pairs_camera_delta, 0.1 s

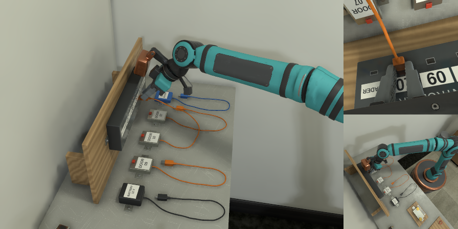R -89 -69 1194, -65 51 57, -17 62 -76, 16. Camera 849, 2 -77 -64

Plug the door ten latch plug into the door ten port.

position x=+1 y=+1 z=+0 rotation rx=-0.1 ry=+0.1 rz=-0.1 grip=+10
